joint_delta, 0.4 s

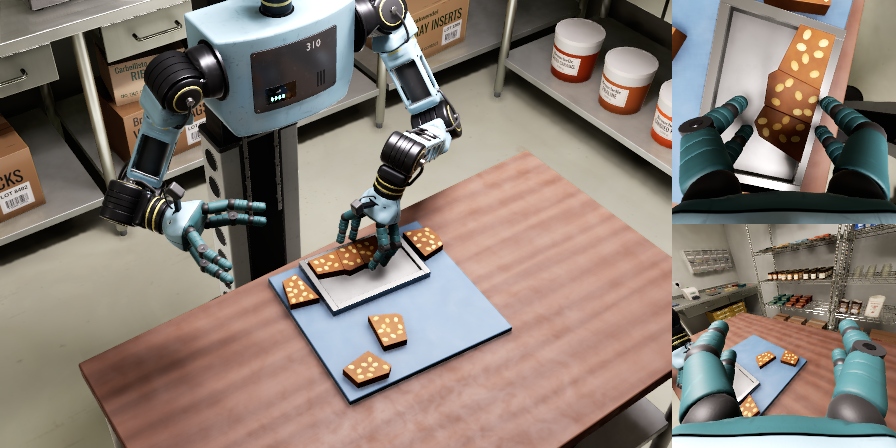R joints -11 18 43 134 -88 69 -124, 439 -308 268, 81 58 -7, 58 -81 -10, 112, tips 19 -66 131, 19 66 131, -19 66 131, -19 -66 131. L joints 30 16 -46 113 49 -98 71, 389 -21 50, 1 -40 -92, -99 -15 5, 75, tips 19 45 131, 19 -46 131, -19 -45 131, -19 45 131. Torso joints 718. Base. Camera 1332 -731 1236, -60 41 -69, 56 83 1

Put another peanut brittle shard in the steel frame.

L540463517487488468566501t500501500i500500500m500498500r500501500 B500500500
